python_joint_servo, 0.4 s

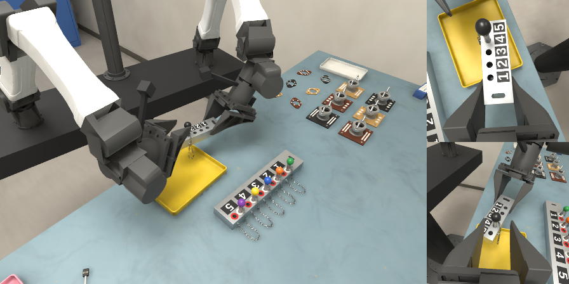R joints 13 41 86 60 26 81, 412 -40 154, -26 86 -43, 96 30 1, 39. L joints 19 26 101 46 61 104, 400 55 99, -6 -50 -87, -99 11 1, 40. Camera 835 -305 565, -56 48 -68, 62 78 4
right.servo_j([0.232, 0.708, 1.510, 1.052, 0.449, 1.413])
right.gripper.move(0.039)
left.servo_j([0.333, 0.449, 1.771, 0.801, 1.059, 1.823])
left.gripper.move(0.040)

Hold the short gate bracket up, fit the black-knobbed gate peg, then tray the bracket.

right.servo_j([0.295, 0.717, 1.561, 0.918, 0.443, 1.515])
left.gripper.move(0.030)
